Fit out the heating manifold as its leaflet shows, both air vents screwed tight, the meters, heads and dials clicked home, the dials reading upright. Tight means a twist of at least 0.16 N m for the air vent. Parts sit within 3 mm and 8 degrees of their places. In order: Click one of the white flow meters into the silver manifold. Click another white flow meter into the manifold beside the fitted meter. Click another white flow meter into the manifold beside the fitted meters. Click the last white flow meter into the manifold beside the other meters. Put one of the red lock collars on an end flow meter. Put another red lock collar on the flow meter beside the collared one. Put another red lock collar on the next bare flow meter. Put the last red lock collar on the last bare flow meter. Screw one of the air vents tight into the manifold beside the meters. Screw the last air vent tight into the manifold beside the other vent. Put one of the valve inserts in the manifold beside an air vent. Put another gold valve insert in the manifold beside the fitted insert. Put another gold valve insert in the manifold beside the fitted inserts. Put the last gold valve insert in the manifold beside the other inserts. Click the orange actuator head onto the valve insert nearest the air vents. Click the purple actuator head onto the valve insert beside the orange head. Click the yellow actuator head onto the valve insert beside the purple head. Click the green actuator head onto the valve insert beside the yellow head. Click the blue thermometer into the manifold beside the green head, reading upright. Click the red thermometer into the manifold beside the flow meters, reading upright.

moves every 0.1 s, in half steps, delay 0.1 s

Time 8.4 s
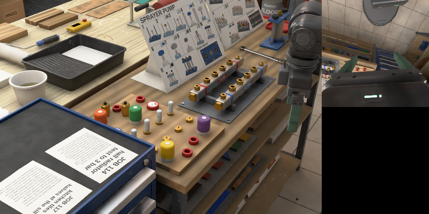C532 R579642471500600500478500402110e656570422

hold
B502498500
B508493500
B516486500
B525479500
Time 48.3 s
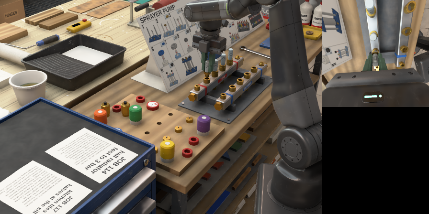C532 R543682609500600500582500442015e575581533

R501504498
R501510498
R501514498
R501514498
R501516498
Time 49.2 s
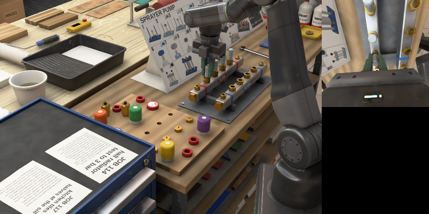C532 R543687609500600500582500442015e573582535

hold
R501506498
R501496498
R501494498
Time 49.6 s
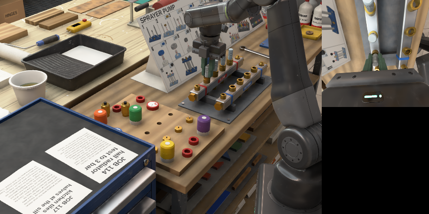C532 R543687609500600500582500442015e573582535

hold
hold
R499496497500500500514
R499500497
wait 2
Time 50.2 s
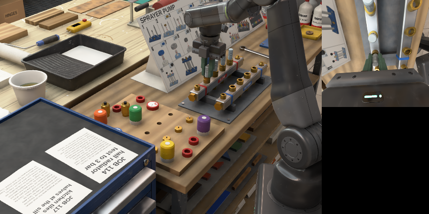C532 R543687609500600500582500442017e573582535

hold
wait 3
R503490499
R501476498
R501454498
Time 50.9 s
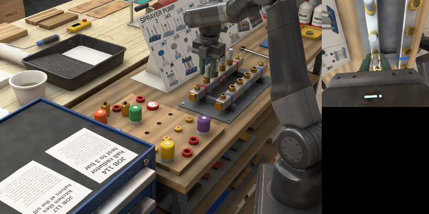C532 R543687609500600500582500442029e574582535

R499428497
R479424493502500501518
R446444484
R417472476
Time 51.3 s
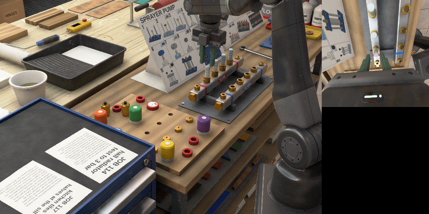C532 R541674609500600500582500442029e576579530

R403498472
R401514474
R401520472
R401522472
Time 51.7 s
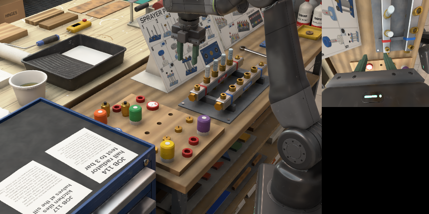C532 R522672604500600501582500442047e568581530

R401522472
R403522472
R403522472
R411528476
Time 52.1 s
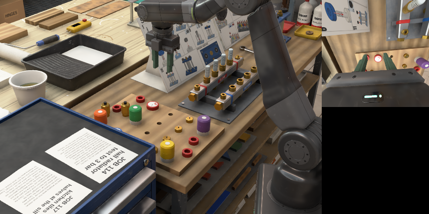C532 R500677598501600500582500442047e556587531

R427536478
R452538484
R479532493
R495526496
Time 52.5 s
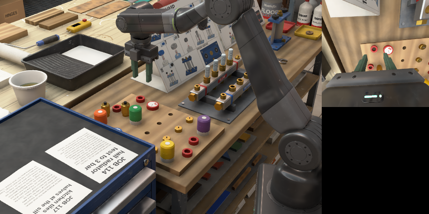C532 R484685594500600500582500442047e545593532

R501516498
hold
R503500499
hold
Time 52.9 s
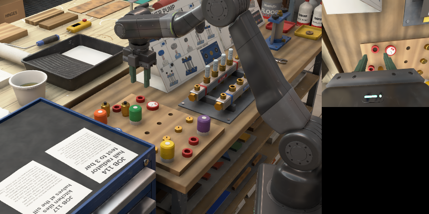C532 R483689594500600500582500442047e544595533

hold
hold
R501506498
R501518498
R501534498
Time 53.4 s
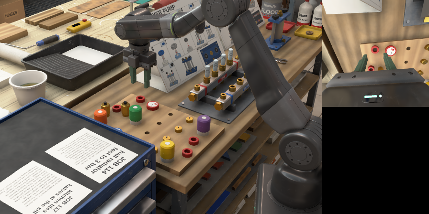C532 R483690594500600500582500442047e544595533

R501548498
R503554499
R503552499
R501538498
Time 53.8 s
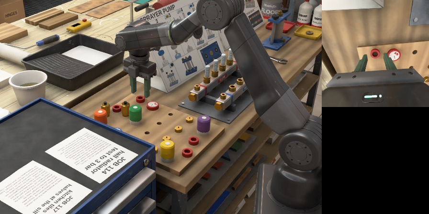C532 R483700594500600500582500442047e541598535

R501522498
R501510498500500500475
hold
hold
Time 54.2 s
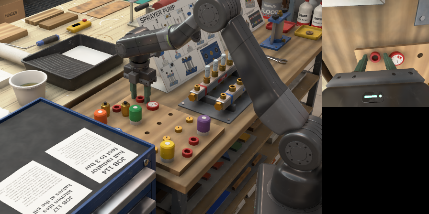C532 R483705594500600500582500442047e539600537

hold
hold
hold
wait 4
R503482499
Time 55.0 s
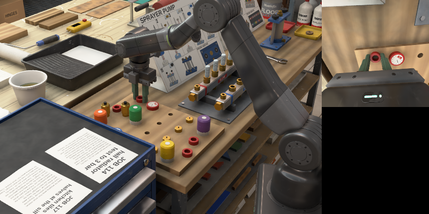C532 R483705594500600500582500442030e539600537

R503464499
R508438501500500500490
R517424507
R543426522
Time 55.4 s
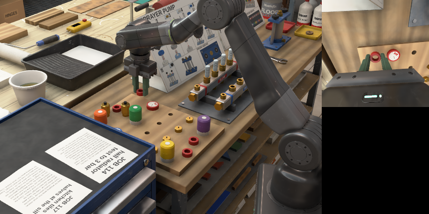C532 R484696595500600500582500442030e541598535

R569442538
R586460549
R589470552
R589476552
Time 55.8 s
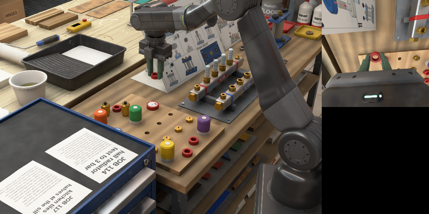C532 R499685604500600500582500442030e551592536

R589476552
R591476551
R591474551
R589474552
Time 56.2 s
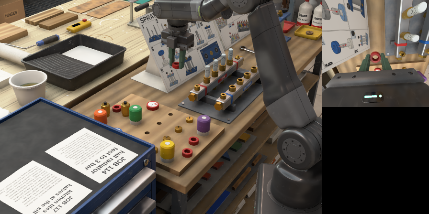C532 R518680615500600500582500442030e560589540

R589476552
R591476551
R591476551
R589476550
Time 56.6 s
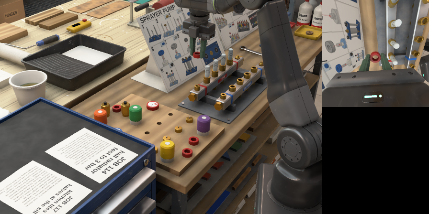C532 R537675627500600500582500443030e569588544

R589476552
R591476553
R589480552
R578492546
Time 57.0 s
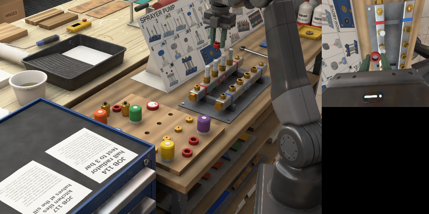C532 R554671637500600500582500442030e576589550

R567506537
R541518521
R517526507
R503522499
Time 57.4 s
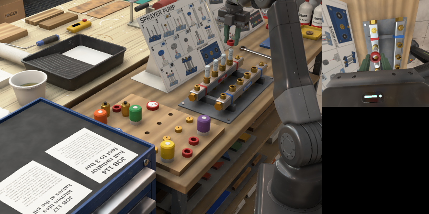C532 R568672645500600500582500443030e580591556

R501512498
hold
hold
hold
R501506498
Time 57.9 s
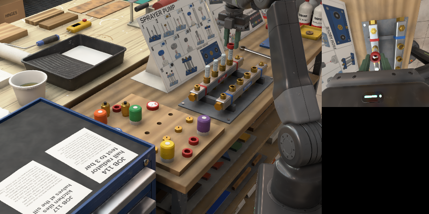C532 R569675646500600500582500442030e580592556

R500514500
R500524500
R501530498
R501538498
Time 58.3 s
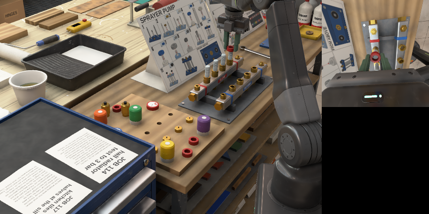C532 R569678646500600500582500442030e580593557

R501540498
R501532498
R501518498
R501508498
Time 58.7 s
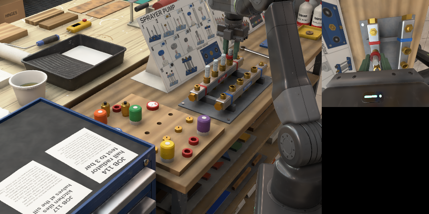C532 R569687646500600500582500442030e579594560

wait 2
R499500497500500500514
hold
R501498498
hold
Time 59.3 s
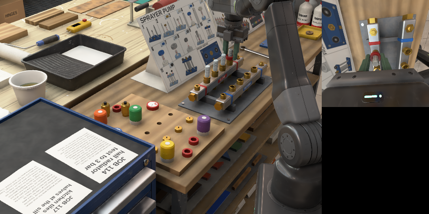C532 R569687646500600500582500442032e579595560

hold
hold
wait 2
R499490497
R499476497
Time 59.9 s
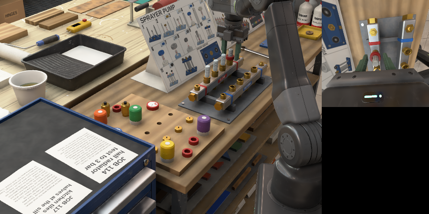C532 R569687646500600500582500442044e579595560

R502452496500500500503
R502426496
R492420477
R481438442
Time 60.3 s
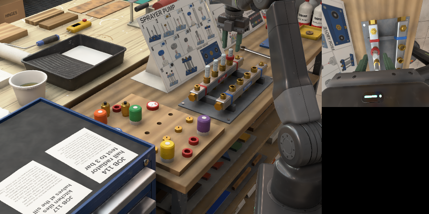C532 R568675645500600500582500442044e580593557

R472464412
R467488402
R466504399
R465508398
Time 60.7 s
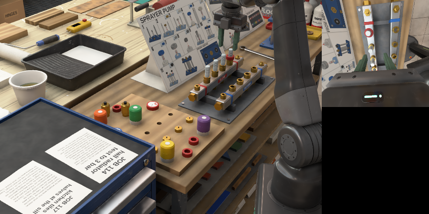C532 R563669630500600500582500443047e581584543

R465508397
R465510397
R465512398
R465510398
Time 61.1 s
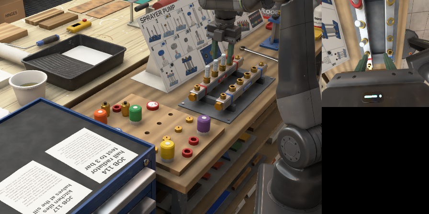C532 R554672606500600500582500442047e582577527

R466510399
R465510398
R465510397
R465510397
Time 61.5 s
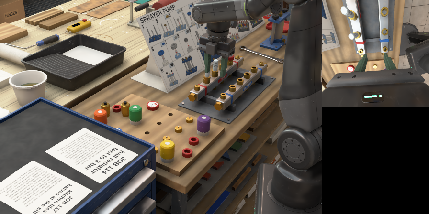C532 R546674584500600500582500442047e585573514

R466510399
R465510398
R465510398
R465510398
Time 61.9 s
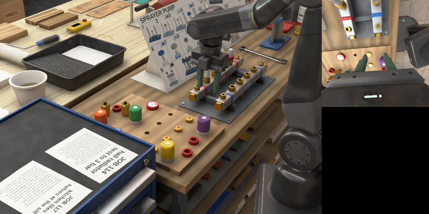C532 R538677562500600501582500442047e590571503

R465512398
R464514400
R467520408
R472528421
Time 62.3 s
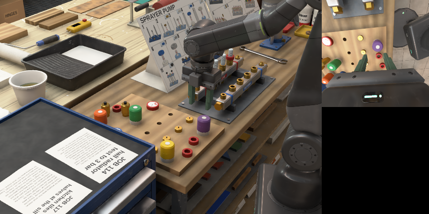C532 R531680541501600501582500442047e594571498

R480532444
R490534472
R497528492
R498518499
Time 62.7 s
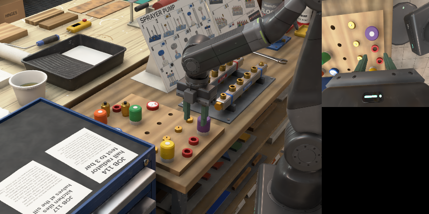C532 R527686531501600500582500442047e592571497

hold
R500502500
hold
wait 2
R500506500
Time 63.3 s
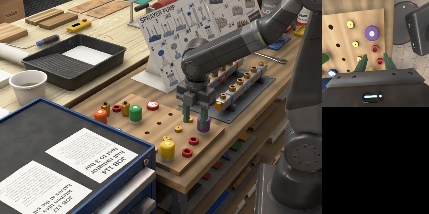C532 R527689531500600500582500442047e590571498

R500518500
R500534500
R500550500
R500556500
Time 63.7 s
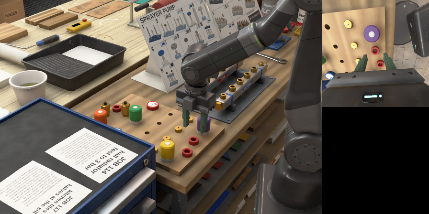C532 R527694531500600500582500442047e587571499

R502554501
R502540501
R502524501
R500510500499500502475
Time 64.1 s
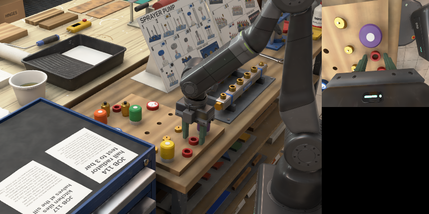C532 R527704531501600500582499442047e577573501

R500504500
hold
hold
hold
hold
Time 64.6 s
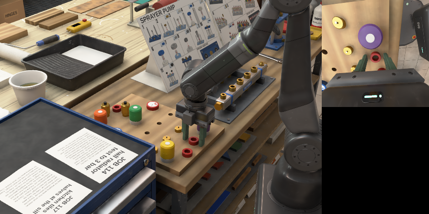C532 R527705531500600500582500442047e575574502

hold
hold
hold
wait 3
R501482498
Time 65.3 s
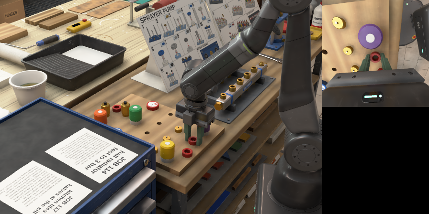C532 R527705531500600500582500442030e575574502

R502460501
R503432503
R505414513
R515418543
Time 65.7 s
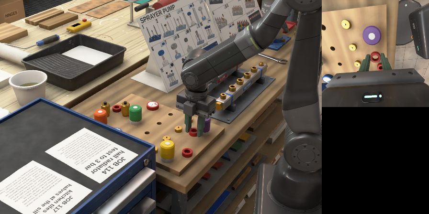C532 R527695532499600500582500442030e583572500

R525436575
R531456597501500498500
R532472605
R533480607
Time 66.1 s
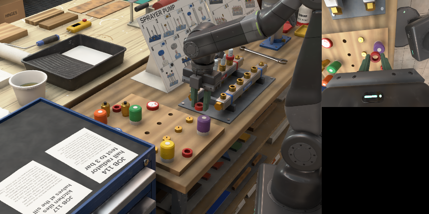C532 R533682548499600499582500442030e592571499

R535482608
R535482608
R535482608
R535482608
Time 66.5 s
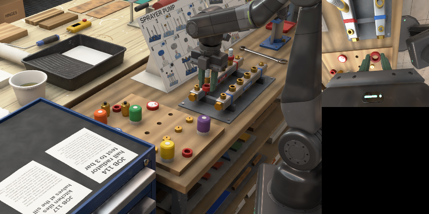C532 R540678571499600499582500442030e588572506

R534482610
R535482608
R535482608
R533482607
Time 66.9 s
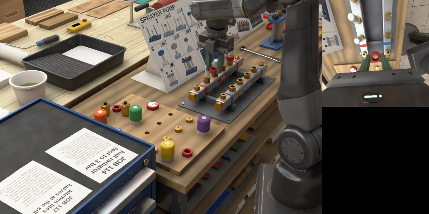C532 R548673595500600499582500443030e583574517

R534482605
R534482605
R535484603
R532494596
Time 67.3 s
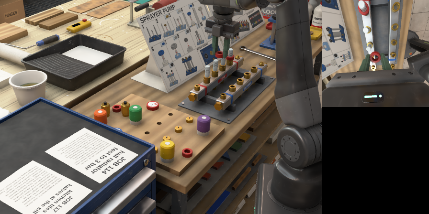C532 R555670618500600499582500443030e580579532

R528504583
R517518553
R508528523
R501524503
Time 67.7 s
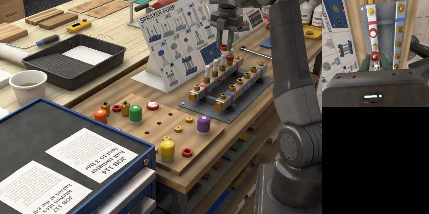C532 R560671633500600499582500442030e579586546

R501514498
hold
hold
hold
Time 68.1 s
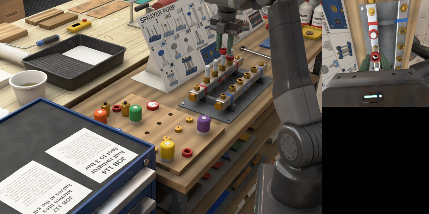C532 R560675633500600500582500443030e578587547

R501506498
R501514498
R501524498
R501532498
R501540498
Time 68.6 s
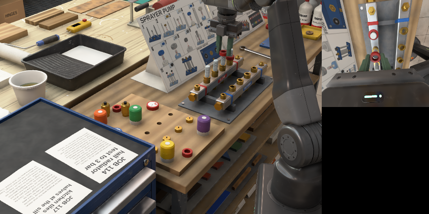C532 R560678633500600500582500443030e578587548

R501540498
R501532498
R501520498
hold
